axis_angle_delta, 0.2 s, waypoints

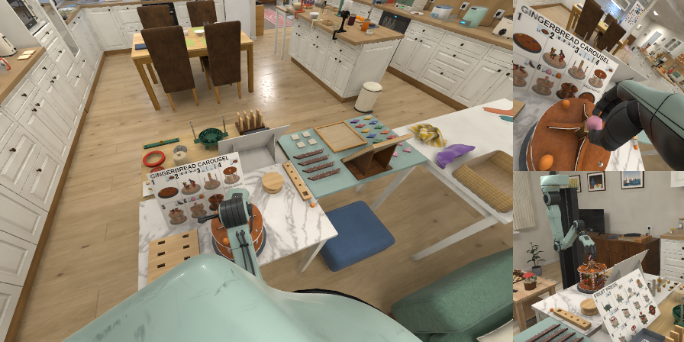R 229 408 246, 0 0 -100, 57 82 0, 28, tips 20 33 148, 31 81 150, 8 80 150, -14 51 67. Base. Head 54 50. Camera 76 62 939, 38 52 -77, 81 -59 0

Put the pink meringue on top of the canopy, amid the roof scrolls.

position: 0.0 0.1 -0.5; rotation: 0.90 -0.40 -0.18 0.1; gripper: 1.3; thumb: 0.0 0.9 -0.2; index: -0.1 -0.4 -0.1; middle: 0.0 -0.5 -0.1; ring: 0.0 0.0 0.0
base: 0.0 0.0 0.0
